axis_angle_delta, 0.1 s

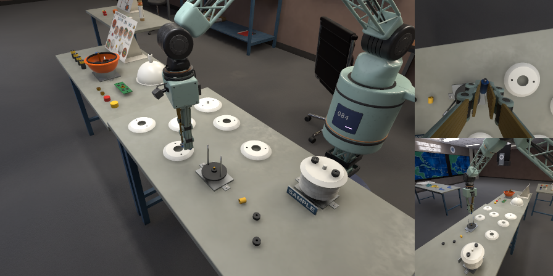R 912 -158 149, -1 6 -100, -27 -96 -6, 16. Camera 1276 478 729, -46 -64 -61, -81 58 -1

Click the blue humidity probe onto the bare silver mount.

position: -0.9 0.9 2.1; rotation: -0.16 -0.98 -0.11 9.0; gripper: 0.0
